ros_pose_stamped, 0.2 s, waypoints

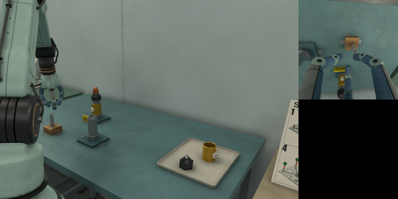R 364 346 992, 13 9 -99, 55 82 15, 30, tips 0 -24 147, 20 11 146, -20 11 146. Base. Camera -324 -554 1349, 82 48 -30, 51 -86 1
pose: {position: {x: 0.3644, y: 0.3459, z: 0.9916}, orientation: {x: 0.291, y: 0.954, z: 0.064, w: 0.047}}
gripper: {position: 0.0298}
thumb: {thumb_x: 0.0000, thumb_y: -0.0237, thumb_z: 0.1465}
index: {index_x: 0.0196, index_y: 0.0112, index_z: 0.1463}
middle: {middle_x: -0.0195, middle_y: 0.0113, middle_z: 0.1463}
base: {forward: 0.0000, left: 0.0000, turn_left: 0.000}

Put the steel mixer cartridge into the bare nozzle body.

pose: {position: {x: 0.3626, y: 0.3646, z: 0.9813}, orientation: {x: 0.303, y: 0.950, z: 0.068, w: 0.037}}
thumb: {thumb_x: 0.0000, thumb_y: -0.0238, thumb_z: 0.1461}
index: {index_x: 0.0199, index_y: 0.0113, index_z: 0.1464}
middle: {middle_x: -0.0199, middle_y: 0.0114, middle_z: 0.1464}
base: {forward: -0.0001, left: 0.0001, turn_left: 0.000}
